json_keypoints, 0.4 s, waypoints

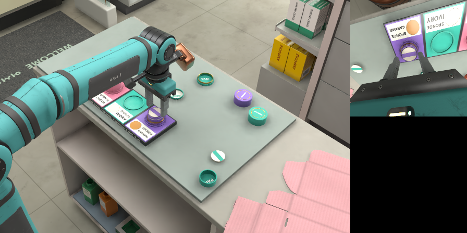R 561 30 81, 0 0 -100, 9 100 0, 50. Base. Camera -144 -603 1014, 55 44 -72, 64 -77 2
{"arm": {"points": [561.0, 30.1, 200.5, 558.1, -4.7, 80.5, 564.3, 64.8, 80.5]}, "base": [0.0, 0.0, 0.000]}

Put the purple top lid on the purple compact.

{"arm": {"points": [704.0, -50.7, 210.7, 701.6, -98.2, 90.6, 705.7, -2.5, 90.9]}, "base": [-0.2, -0.1, 0.000]}
